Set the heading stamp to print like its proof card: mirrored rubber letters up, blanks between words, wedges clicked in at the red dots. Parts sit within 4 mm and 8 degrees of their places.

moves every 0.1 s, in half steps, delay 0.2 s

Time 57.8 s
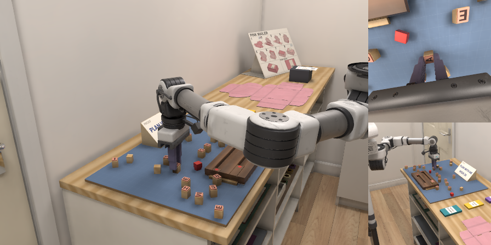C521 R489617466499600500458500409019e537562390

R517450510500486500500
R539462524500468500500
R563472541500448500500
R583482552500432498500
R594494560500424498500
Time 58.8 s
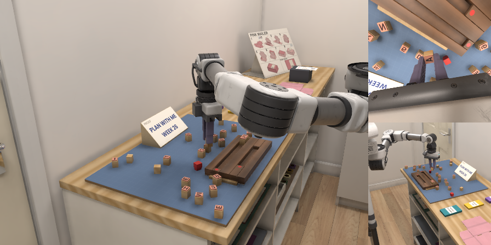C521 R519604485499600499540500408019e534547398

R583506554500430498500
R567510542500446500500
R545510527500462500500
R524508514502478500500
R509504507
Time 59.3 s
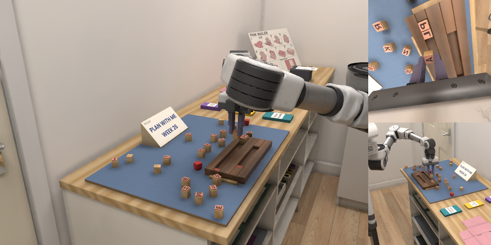C521 R540606498499600499584501446019e531540410

hold
hold
hold
R500510500
R500520502
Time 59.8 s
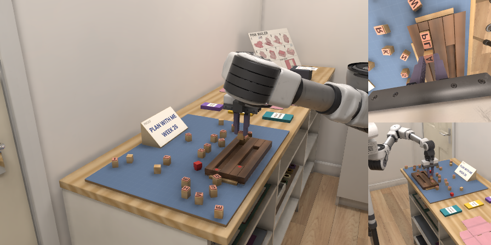C521 R542607500499600500588501452019e531539411

R500524502
R500520502
R502516502
R502514502
R500514502
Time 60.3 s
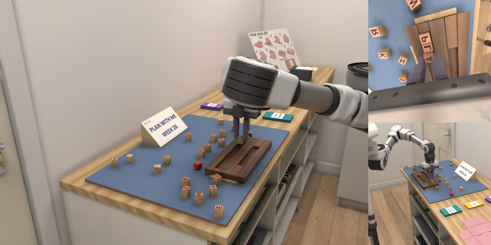C521 R542612500499600500587501452019e530542412

R500512500
hold
hold
hold
R500500500500500500512
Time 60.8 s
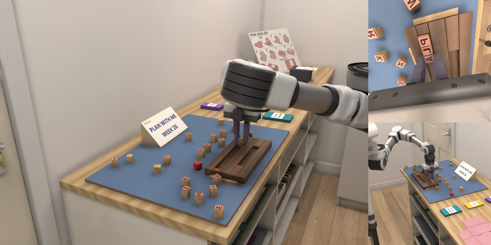C521 R542614500499600500588501452019e529542412

hold
hold
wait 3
R500492500
R500476502
R493468503500494500500
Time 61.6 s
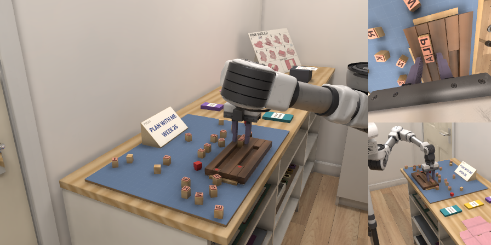C521 R542614500499600500587501452031e529542412

R487470506500484500500
R474482510500464498500
R459494520500442500500
R448506527500428500500
R448516527500428500500
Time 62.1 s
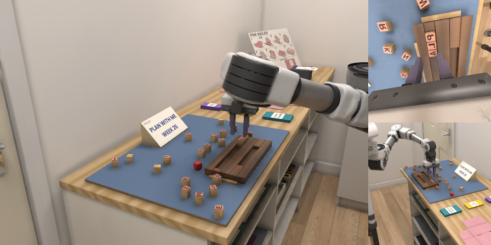C521 R538608502500600501595501468031e530538414

R457518520500440500500
R472514514500458500500
R485508508500476500500
R493504503
hold
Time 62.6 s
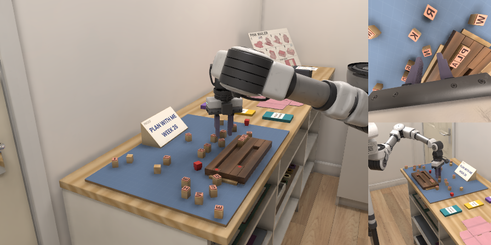C521 R528611508500600500598500520031e529537419

hold
hold
R500516500
R500532500
R500534500
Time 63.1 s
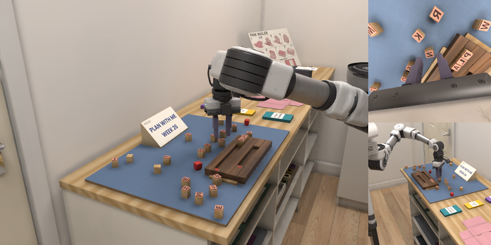C521 R527612508500600500598500521031e529538419

R500524500
R500512500
hold
hold
hold
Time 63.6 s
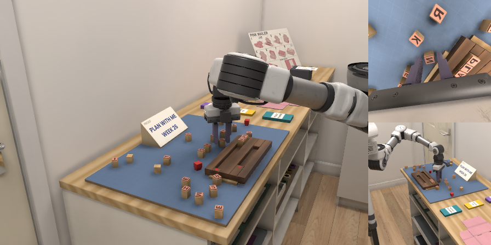C521 R527618508500600500598500521031e528540420

R500500500500500502469
hold
R500500500500500500500
hold
hold
hold
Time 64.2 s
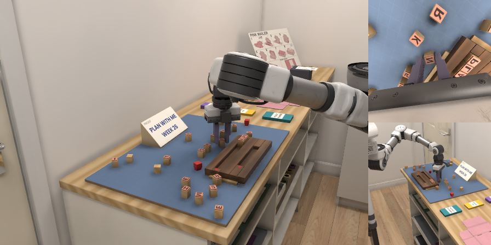C521 R527618508499600500598501521020e528540420

R500484500
R500460500e503496492
R505446497500506500500e500510486
R509452491500516500500e499516482
R521464481500536500500e503510476
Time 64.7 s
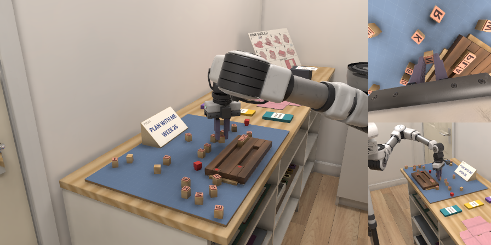C521 R527611508499600500598501520019e528540418

R537474467500560500500
R544486458500572500500
R544500458498572498500
R537510467498560498500
R525510479498542500500
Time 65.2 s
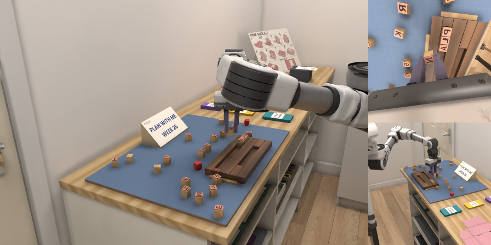C521 R536605499499600500596501470019e530543410

R514506488500524500500
hold
hold
R500500500
hold
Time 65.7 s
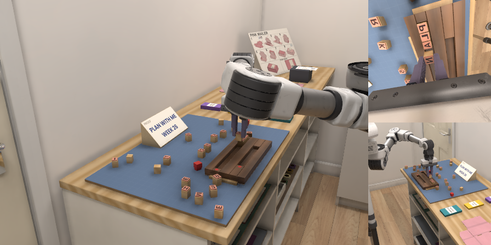C521 R540607496500600500587500451019e530546407

R500508500
R500520500
R500528500
R500524502
R500518502
R502516502
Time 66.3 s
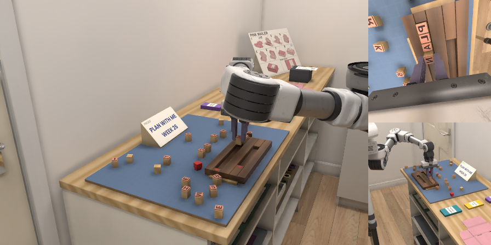C521 R540611496500600500587500451019e530548407

R502514502
R500514502
R500508500
hold
hold
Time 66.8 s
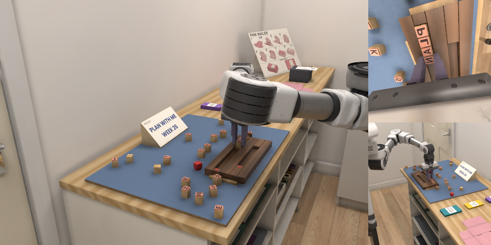C521 R540615497500600500587500451019e529549408

hold
R500500500500500500512
hold
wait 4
R500490500
R498470500
